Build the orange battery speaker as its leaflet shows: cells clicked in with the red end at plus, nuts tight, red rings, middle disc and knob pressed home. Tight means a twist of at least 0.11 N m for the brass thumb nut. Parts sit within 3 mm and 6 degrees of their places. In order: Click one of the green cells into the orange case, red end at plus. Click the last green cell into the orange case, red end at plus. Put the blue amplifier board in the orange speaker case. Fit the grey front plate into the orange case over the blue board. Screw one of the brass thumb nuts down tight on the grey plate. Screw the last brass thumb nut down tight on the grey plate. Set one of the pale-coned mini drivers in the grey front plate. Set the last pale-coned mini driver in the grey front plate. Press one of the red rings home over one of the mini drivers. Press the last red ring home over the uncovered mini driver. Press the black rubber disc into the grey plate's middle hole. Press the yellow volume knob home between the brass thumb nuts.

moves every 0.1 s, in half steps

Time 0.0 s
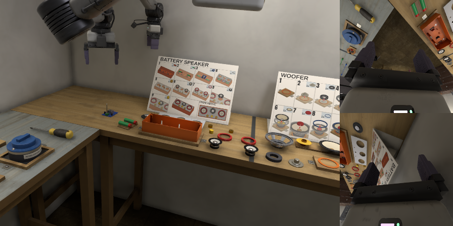C522 R484553611500600500475500597094e465468542 L443556504501600503597499524094e442512421

hold
Re500524490
Re502558471
Re507582463
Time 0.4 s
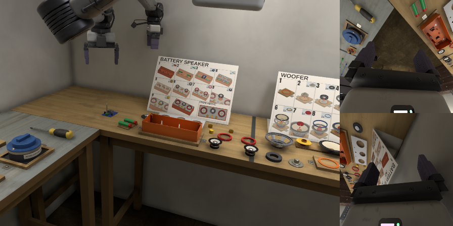C522 R484553611500600500475500597094e465473540 L443556504501600503597499524094e442511421

Re511584464
Re518586469
Re524588474
Re529584479
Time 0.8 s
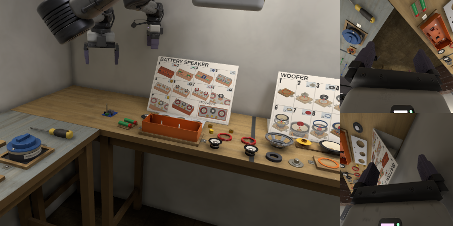C522 R484553611500600500475500597094e468492533 L443556504501600503597499524094e442512421

Re534582485
Re539582490
Re544580493
Re546576499
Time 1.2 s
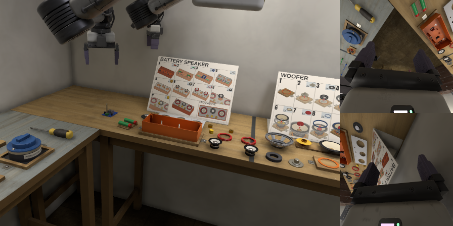C522 R484553611500600500475500597094e477510530 L443556504501600503597499524094e442512421

R500500502e551574504
Re556570510
Re559566513
Re559562517
